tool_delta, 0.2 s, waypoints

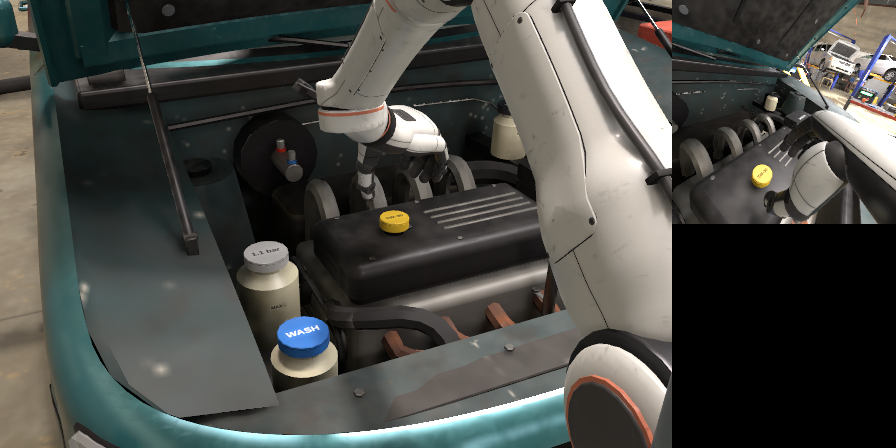R 84 474 1061, -6 92 40, 74 -23 63, 76, tips 21 18 176, 30 115 178, 6 115 177, -18 116 173, -39 119 155. Camera 1377, -1 47 88, 100 2 0

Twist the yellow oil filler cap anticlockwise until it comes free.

R501506505499500499501t500500500i500500500m500500501r500501500l500500500
